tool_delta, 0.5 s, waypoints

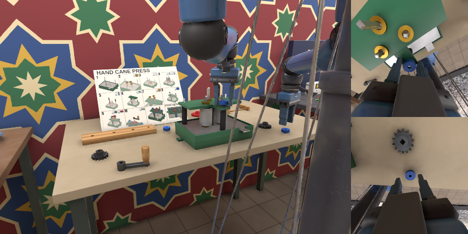R 457 283 856, 0 100 -1, 78 0 62, 46. L 174 178 775, 0 100 0, 93 0 -37, 42. Base. Camera 337, -1 29 96, 100 2 0

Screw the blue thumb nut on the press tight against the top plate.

L499500501499500378500 B500500500
